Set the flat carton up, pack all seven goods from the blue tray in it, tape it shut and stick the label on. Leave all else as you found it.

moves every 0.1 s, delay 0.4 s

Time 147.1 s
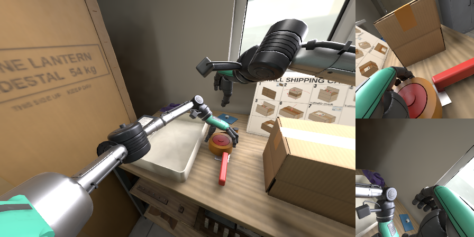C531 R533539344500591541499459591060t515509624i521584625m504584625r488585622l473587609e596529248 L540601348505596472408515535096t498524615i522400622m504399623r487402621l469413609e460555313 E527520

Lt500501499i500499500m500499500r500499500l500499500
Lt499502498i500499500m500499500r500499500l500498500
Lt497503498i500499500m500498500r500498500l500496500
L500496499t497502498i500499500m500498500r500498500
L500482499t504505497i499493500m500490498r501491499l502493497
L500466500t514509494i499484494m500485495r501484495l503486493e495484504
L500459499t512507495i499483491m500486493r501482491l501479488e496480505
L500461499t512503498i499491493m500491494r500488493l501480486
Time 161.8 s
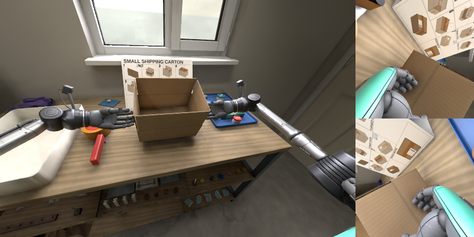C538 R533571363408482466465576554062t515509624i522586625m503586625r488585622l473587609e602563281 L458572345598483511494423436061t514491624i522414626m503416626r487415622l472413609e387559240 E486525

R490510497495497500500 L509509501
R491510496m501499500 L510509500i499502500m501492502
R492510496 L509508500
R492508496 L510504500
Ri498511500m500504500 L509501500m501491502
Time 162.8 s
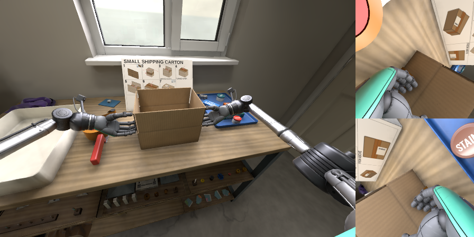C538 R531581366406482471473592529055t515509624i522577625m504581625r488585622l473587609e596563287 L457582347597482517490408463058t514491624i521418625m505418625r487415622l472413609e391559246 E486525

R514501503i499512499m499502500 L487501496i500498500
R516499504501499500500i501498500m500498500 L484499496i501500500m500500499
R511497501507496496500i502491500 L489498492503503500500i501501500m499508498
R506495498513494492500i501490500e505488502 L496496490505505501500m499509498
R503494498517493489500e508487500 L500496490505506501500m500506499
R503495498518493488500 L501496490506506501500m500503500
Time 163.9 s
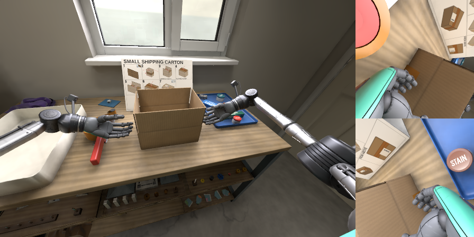C538 R538581365409503459482587547061t515509624i521585625m504585626r488585622l473587609e597558288 L452580341598481507486411457062t515492624i521415625m504414625r487415622l472412609e389559242 E486525

R506490490522491486500 L502489472517517505500
R507490489521491487500 L503489469518519505500
R507490488520491487500 L503488468519520505500
R507490488520491488500 L502489468520521506500
R508491488519492488500 L502490469520521506500
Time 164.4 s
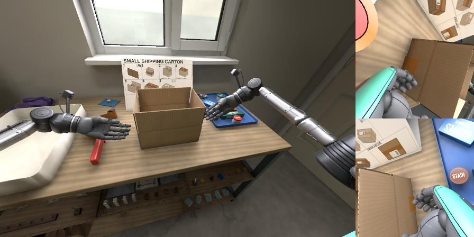C538 R541579362421540453491567573061t515509624i521585625m504585626r488585622l473587609e603553284 L452577331598487486482419444062t515492624i521415625m504414625r487415622l472412609e386558239 E486525

R508491487517493489500 L502490471519521505500
R507491487516493490500 L502491472519521505500e497492498
R507491488515493490500 L502492473520520506500
R507492487514494491500 L502493473520520506500
R507492487514494491500 L502494474519521506500
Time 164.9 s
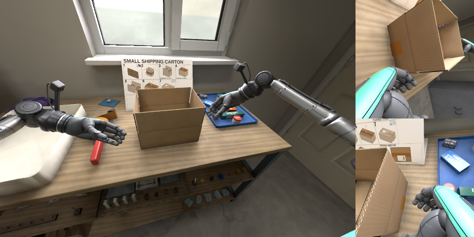C538 R545576356442573464490537592061t515509624i521585625m504585626r488585622l473587609e613547276 L453572313586509450465440428062t515492624i521415625m504414625r487415622l472412609e384557235 E486525

R508492487514494491500 L502495476519521505500
R508493487513494492500 L501497477519520505500
R507493487513494492500 L501498478519520506500
R507492487513494492500 L501499478520521506500
R508492487512495492500 L500500479520521505500
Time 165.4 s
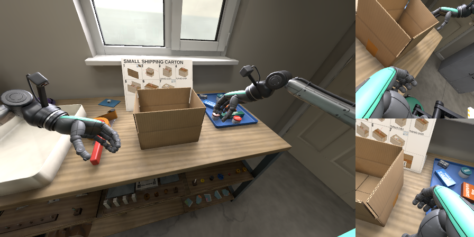C538 R550572350460590482483512598061t515509624i521585625m504585626r488585622l473587609e620541265 L453570297561539431442462428062t515492624i521415625m504414625r487415622l472412609e382553234 E486525

R508493487511495493500 L500500480519520505500
R508494488511495493500 L500501481519520506500
R508494488511495493500 L499502481519520506500
R507494488510495493500e503488477 L499503482518519505500e495493491
R506494489509496494500 L500503484516517504500
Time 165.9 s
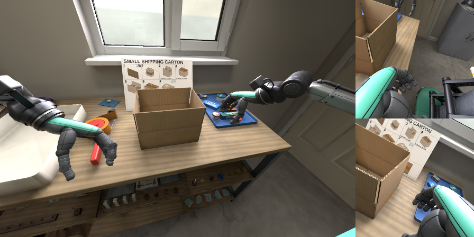C538 R555569344476597502473491596061t515509624i521585625m504585626r488585622l473587609e625532253 L452570285528569434420479444062t515492624i521415625m504414625r487415622l472412609e381552232 E486525

R506495490508496495500 L499503486514515504500
R504497494505498497500 L499502492509509503500
L500500497
hold
hold
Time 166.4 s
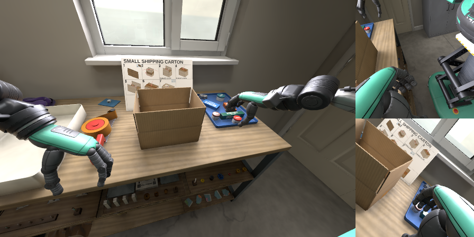C538 R559565339487597520463477590061t515509624i521585625m504585626r488585622l473587609e627524241 L451572277501590456406486470062t515492624i521415625m504414625r487415622l472412609e379549228 E486525

R500499500 L500499500
R500492499e499487498 L500493499e504505501
R500484499501500500500e499473498 L500485499e509508502
R501479499e499468498 L500480499e512505501
R501483499e500472500 L500483499e512503501
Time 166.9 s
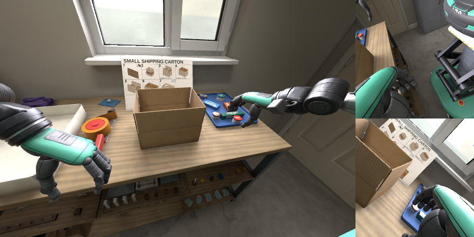C538 R560565337490597524461474588061t515509624i521585625m504585626r488585622l473587609e627522237 L450573275495593464404486476062t515492624i521415625m504414625r487415622l472412609e379548226 E486525

R500492500499500500500e499480502 L500491500e511507502
R499500502e499490503 L500499501e508510503
R499502502 Le504508502
L500500501
hold
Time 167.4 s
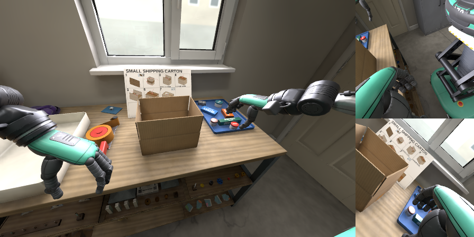C536 R559566341489596525461473588061t515509624i521585625m504585626r488585622l473587609e626519241 L449574278496593464404486476062t515492624i521415625m504414625r487415622l472412609e382559231 E486525

hold
B500498500
B502493500
B504484500
B507475500
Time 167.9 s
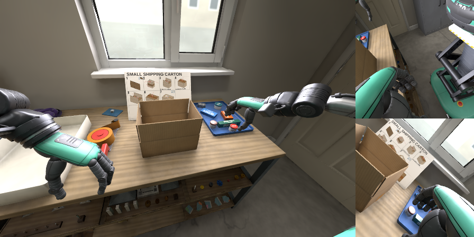C535 R559567342490597524461474588061t515509624i521585625m504585626r488585622l473587609e625518243 L449575279495593464404486476062t515492624i521415625m504414625r487415622l472412609e384564232 E486525

B509467500
R503501501 B511459500
B513452500
B515446500
B516441499
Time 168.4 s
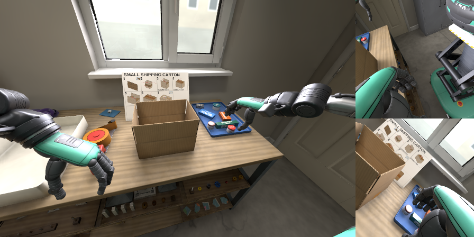C535 R559567342490597524461474588061t515509624i521585625m504585626r488585622l473587609e626518243 L449575279496593464404486476062t515492624i521415625m504414625r487415622l472412609e385564233 E486525

B516437499
B517434500
B518432500
B519432500
B518433500
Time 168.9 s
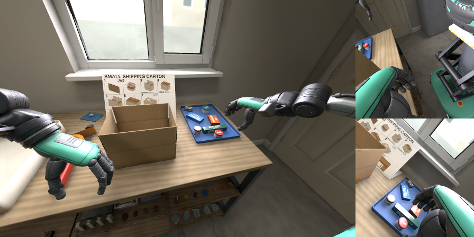C535 R559567342490597524461474588061t515509624i521585625m504585626r488585622l473587609e626518243 L449575279495593464404486476062t515492624i521415625m504414625r487415622l472412609e384563233 E486525

B517435500
B516439500
B516443500
B514449499
B512455499
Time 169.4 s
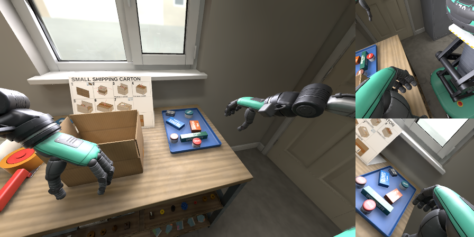C536 R559568342490597524461474588061t515509624i521585625m504585626r488585622l473587609e628518244 L449575279495593464404486476062t515492624i521415625m504414625r487415622l472412609e387563234 E486525

B510463500
B508471500
B505480500
B503489500
hold
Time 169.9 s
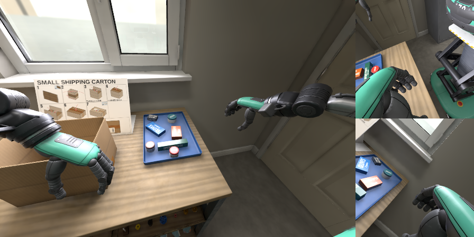C536 R559568342489597524461474588061t515509624i521585625m504585626r488585622l473587609e625518242 L449575279495593464404486476062t515492624i521415625m504414625r487415622l472412609e383563232 E486525

B500499500
B500498500
B501497500
B501497500
B501496500
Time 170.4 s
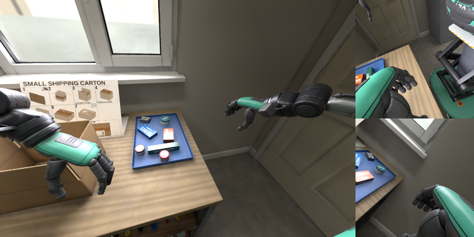C535 R559567342489597524461474588061t515509624i521585625m504585626r488585622l473587609e625518242 L449575279495593464404486476062t515492624i521415625m504414625r487415622l472412609e384563232 E486525

B501495500
B502494500
B502494500
B502493500
B502492500
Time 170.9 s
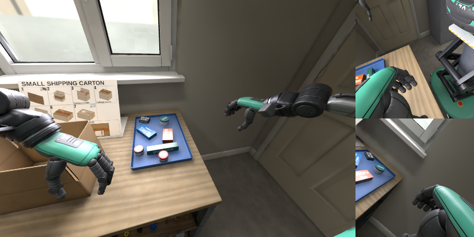C535 R559567342490597524461474588061t515509624i521585625m504585626r488585622l473587609e626518243 L449575279495593464404486476062t515492624i521415625m504414625r487415622l472412609e384563233 E486525

B502491500
B502491500
B503491500
B503490500
B503490500
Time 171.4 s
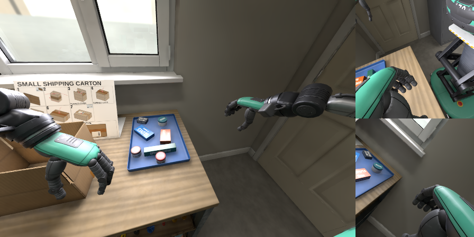C535 R559567342490597524461474588061t515509624i521585625m504585626r488585622l473587609e626518243 L449575279495593464404486476062t515492624i521415625m504414625r487415622l472412609e385563233 E486525

B503490500
B503489500
B502489500
B502490500
B503490500
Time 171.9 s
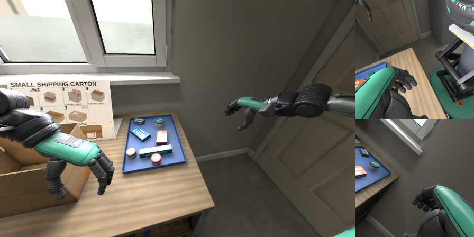C535 R559567342490597524461474588061t515509624i521585625m504585626r488585622l473587609e625518243 L449575279495593464404486476062t515492624i521415625m504414625r487415622l472412609e384563232 E486525

B503490500
B503490500
B503490500
B502491500
B502491500
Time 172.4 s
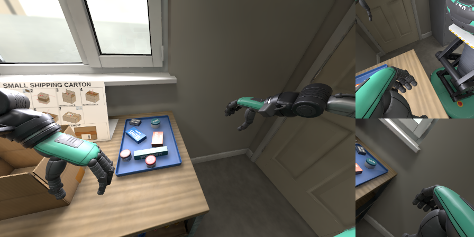C535 R559567342490597524461474588061t515509624i521585625m504585626r488585622l473587609e625518243 L449575279495593464404486476062t515492624i521415625m504414625r487415622l472412609e384564233 E486525

B502492500
B502493500
B502493500
B502494500
B501495500
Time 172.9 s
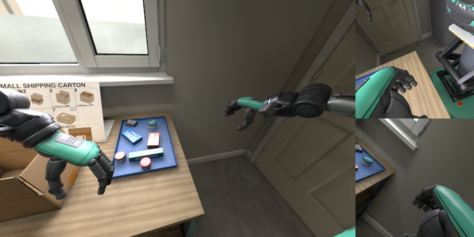C535 R559567342490597524461474588061t515509624i521585625m504585626r488585622l473587609e625518243 L449575279495593464404486476062t515492624i521415625m504414625r487415622l472412609e384563233 E486525

B501496500
B501496500
hold
B500498500
hold
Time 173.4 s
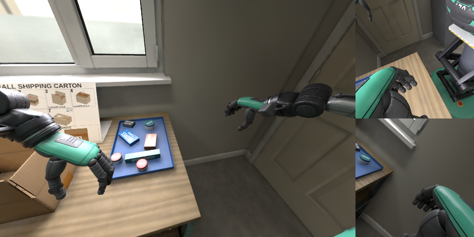C536 R559567342490597524461474588061t515509624i521585625m504585626r488585622l473587609e625518242 L449575279495593464404486476062t515492624i521415625m504414625r487415622l472412609e384563232 E486525

hold
hold
hold
hold
hold
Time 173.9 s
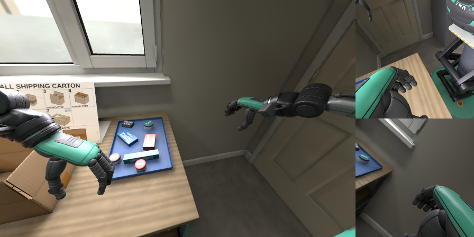C535 R559567342490597524461474588061t515509624i521585625m504585626r488585622l473587609e625518243 L449575279495593464404486476062t515492624i521415625m504414625r487415622l472412609e384563233 E486525

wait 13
B493500500
B481500500
B473500500
B475500500
B486499500
B495493500
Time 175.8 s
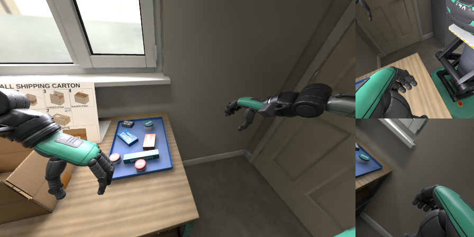C536 R559568342490597523461474588061t515509624i521585625m504585626r488585622l473587609e626518242 L449575279495593463404486476062t515492624i521415625m504414625r487415622l472412609e384563232 E486525

B496483500
B493471500
B490463500
B488459500
B489461500
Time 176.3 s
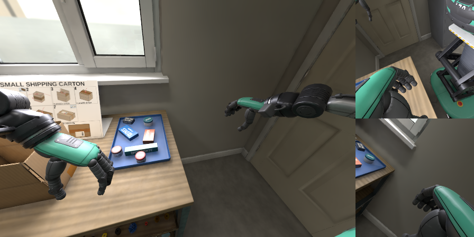C535 R559567343490596524461474588061t515509624i521585625m504585626r488585622l473587609e626518244 L449575280495593464404486476062t515492624i521415625m504414625r487415622l472412609e385564234 E486525

B492467500
B494476500
B497488500
hold
hold
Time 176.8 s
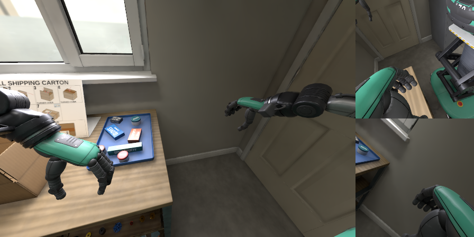C535 R559567342489596524461474588061t515509624i521585625m504585626r488585622l473587609e624518243 L449575279495593464404486476062t515492624i521415625m504414625r487415622l472412609e383564233 E486525

hold
hold
hold
hold
hold
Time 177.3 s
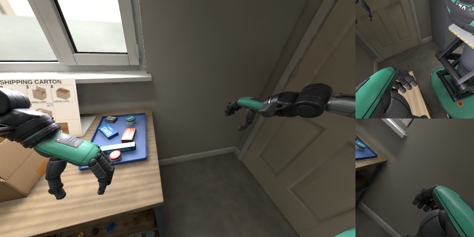C535 R559567342490597524461474588061t515509624i521585625m504585626r488585622l473587609e626518243 L449575279495593464404486476062t515492624i521415625m504414625r487415622l472412609e384563233 E486525

hold
Lt500502500i500498500m500499500
Lt500507501i501492501m501495501r500512497l501504501
Lt500514501i502486501m501488501r501532485l504527498
Lt500517499i502487500m502483500r502543461l507547479
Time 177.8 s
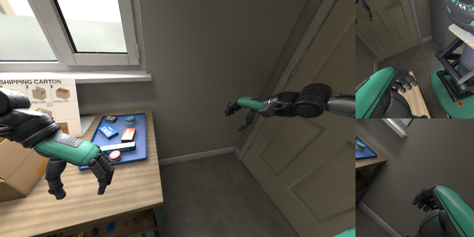C535 R559567342490597524461474588061t515509624i521585625m504585626r488585622l473587609e625518243 L449575279495593464404486476062t515492624i521415625m504414625r487415622l472412609e384563233 E486525

Lt500513498i502489498m502485499r502529454l505541458
Lr501512467l502519455
Ll500501474
Ll500499493
L500500501t500494501i500502500m500502500r500500495l501499497
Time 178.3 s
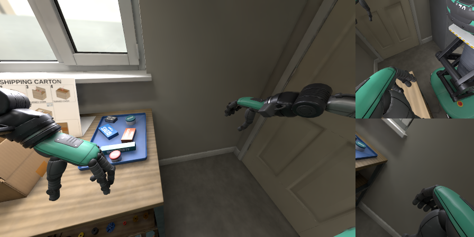C535 R559567342490597524461474588061t515509624i521585625m504585626r488585622l473587609e625518243 L449575279495593464404486476089t515506625i523400626m505403626r488448604l476442605e384563233 E486525

R493499506 L496505514t500488501i500507501m500508500
R485500513 L492512531t500484501i500512501m500512500
R480501519 L489518544t500487500i500513500m500512500
R478501522 L488519548t499494500i500511500m500512500
R477500521 L488519548t500496500i499500500m500502500
